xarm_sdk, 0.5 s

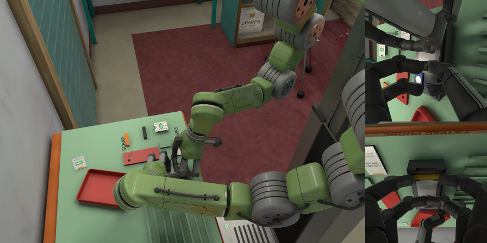R 360 -73 875, 31 1 -95, -4 100 0, 32, tips 18 -23 132, 18 25 131, -18 5 130, -18 -5 130. L 403 -63 873, -34 -61 -72, -8 78 -62, 0, tips 1 -10 141, 18 -11 108, -18 -11 109, -18 11 109. Base. Camera 434 463 1664, -11 -67 -73, -98 18 -2
right.set_servo_cartesian([359.8, -73.0, 874.6, -179.8, 17.8, -177.6])
right.set_gripper_position(219)
right.move_thumb(18.2, -23.3, 131.9)
right.move_index(18.4, 25.2, 131.4)
right.move_middle(-18.4, 5.2, 130.2)
right.move_ring(-18.4, -5.4, 129.7)
left.set_servo_cartesian([403.3, -63.4, 873.3, -139.3, -18.1, 170.8])
left.set_gripper_position(0)
left.move_thumb(0.7, -9.8, 140.7)
left.move_index(18.4, -11.2, 108.0)
left.move_middle(-18.4, -11.3, 108.6)
left.move_ring(-18.4, 11.3, 108.5)
base.move(0.0, 0.0, 0.0)

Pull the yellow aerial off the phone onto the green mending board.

right.set_servo_cartesian([361.5, -72.2, 883.4, -180.0, 17.8, -177.7])
right.set_gripper_position(118)
right.move_thumb(18.7, -9.7, 124.5)
right.move_index(18.4, 7.6, 122.5)
right.move_middle(-18.4, -8.3, 120.5)
right.move_ring(-18.4, 8.2, 121.1)
left.set_servo_cartesian([400.7, -63.7, 861.2, -139.2, -18.6, 170.6])
left.set_gripper_position(38)
left.move_thumb(-1.5, 11.3, 147.7)
left.move_index(18.4, -11.1, 107.9)
left.move_middle(-18.4, -11.4, 108.5)
base.move(-0.2, 0.0, 0.0)
